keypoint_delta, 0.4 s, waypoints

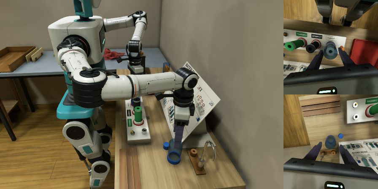R 142 517 521, -1 100 0, 15 0 99, 76. L -33 524 902, 0 100 0, -37 0 93, 66. Base. Camera 648, 0 52 85, 100 0 0

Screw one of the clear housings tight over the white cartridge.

R500499500 L501500500450500446550500555 B500500500
